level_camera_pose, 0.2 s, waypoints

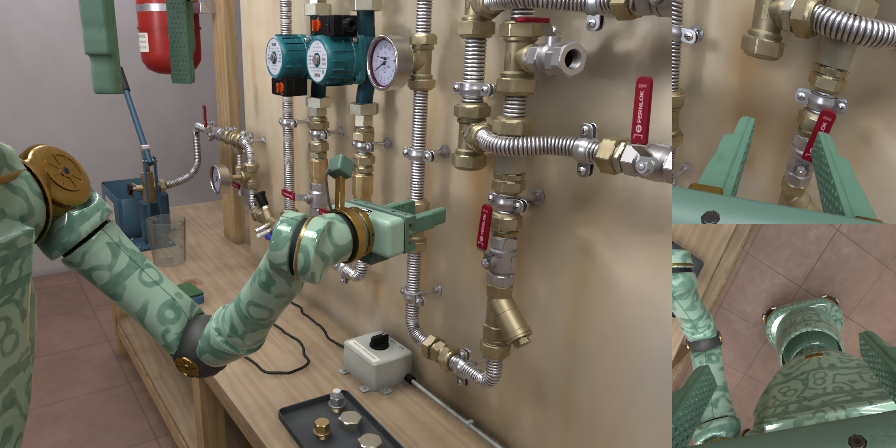R -160 29 533, 0 100 0, -25 0 -97, 110. L 119 230 807, 76 -2 65, 65 -1 -76, 45. Camera 687, 0 29 96, 100 0 0
R460507383500600500475500403110 L530558452576498565565499424045

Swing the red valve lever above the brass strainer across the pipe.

L537561446585500552552508415045
